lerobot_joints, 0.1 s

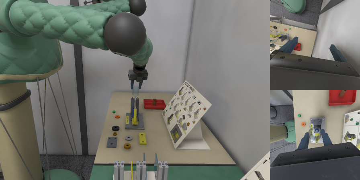R joints 86 29 -106 113 -94 53 -20, 624 77 248, -8 38 -92, 98 21 0, 41. L joints 99 -7 63 137 64 102 46, 301 577 641, 0 0 -100, 0 100 0, 110. Torso joints 864. Base. Camera 586 -991 602, 3 94 -33, 100 -2 3
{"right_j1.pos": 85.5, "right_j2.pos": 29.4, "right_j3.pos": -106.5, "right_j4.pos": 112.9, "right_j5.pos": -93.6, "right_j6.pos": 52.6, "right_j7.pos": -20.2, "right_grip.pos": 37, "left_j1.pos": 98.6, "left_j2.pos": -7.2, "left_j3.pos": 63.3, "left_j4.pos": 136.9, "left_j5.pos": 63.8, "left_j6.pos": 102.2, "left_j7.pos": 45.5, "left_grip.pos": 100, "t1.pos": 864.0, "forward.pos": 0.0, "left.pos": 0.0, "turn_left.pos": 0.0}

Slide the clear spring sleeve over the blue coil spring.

{"right_j1.pos": 85.2, "right_j2.pos": 29.4, "right_j3.pos": -106.7, "right_j4.pos": 112.6, "right_j5.pos": -93.8, "right_j6.pos": 52.4, "right_j7.pos": -20.3, "right_grip.pos": 28, "left_j1.pos": 98.6, "left_j2.pos": -7.3, "left_j3.pos": 63.3, "left_j4.pos": 136.8, "left_j5.pos": 63.8, "left_j6.pos": 102.3, "left_j7.pos": 45.6, "left_grip.pos": 100, "t1.pos": 863.8, "forward.pos": 0.0, "left.pos": 0.0, "turn_left.pos": 0.0}
